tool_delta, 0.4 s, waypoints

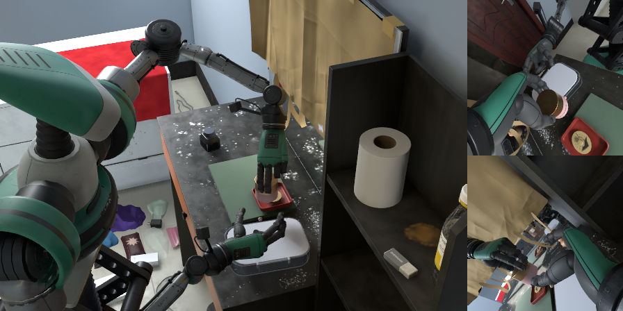R 23 1035 1069, 30 -1 95, 95 0 -30, 83, tips 15 -2 125, 23 96 125, 7 96 125, -10 40 64, -22 40 58. L 41 1020 1183, 1 100 1, 13 -1 99, 51, tips 12 -12 124, 24 -79 125, 6 -78 125, -10 -43 56, -22 -42 51. Camera 1181, -3 62 78, 100 4 0

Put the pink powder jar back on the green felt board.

R502500489500500500499t500500500i500500500m500500500r500500501l501500501 L519555521500500451485t507458488i497520496m500519494r500500500l501501500
